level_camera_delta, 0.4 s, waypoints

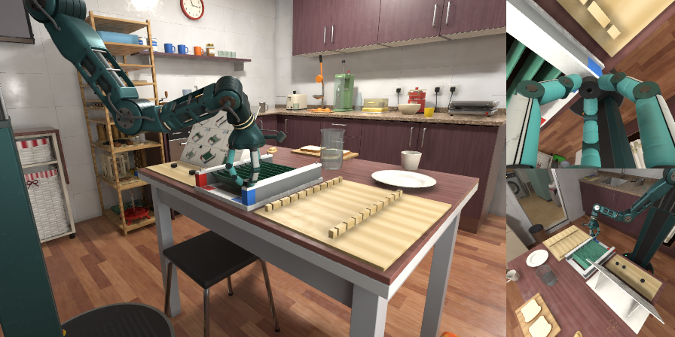R -21 235 747, -1 100 0, -56 -1 -83, 22, tips 0 -21 152, 16 9 152, -16 9 152. Base. Camera 322, -1 26 97, 100 2 0

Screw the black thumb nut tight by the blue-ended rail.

R500500500499597500487t500499500i501500501m500500501 B500500500
